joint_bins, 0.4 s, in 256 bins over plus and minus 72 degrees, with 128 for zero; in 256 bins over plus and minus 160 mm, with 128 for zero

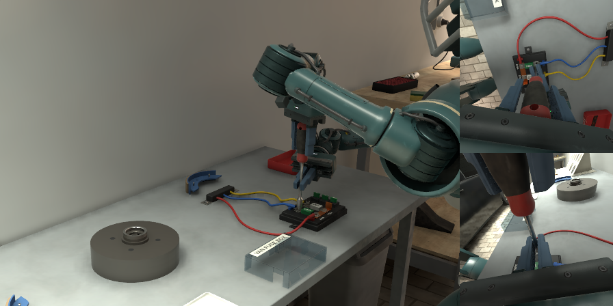R joints 58 34 -74 93 -49 47 -75, 427 48 100, -18 94 -30, 98 19 0, 7. L joints 116 21 -106 98 -66 81 140, 428 44 196, -1 -1 -100, 93 -36 0, 46. Torso joints 341. Base. Camera -339 1278 652, 60 -74 -31, -77 -64 2

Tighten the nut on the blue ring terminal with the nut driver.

128 128 128 128 128 128 128 16 133 127 123 128 132 124 162 9 127 128 128 128
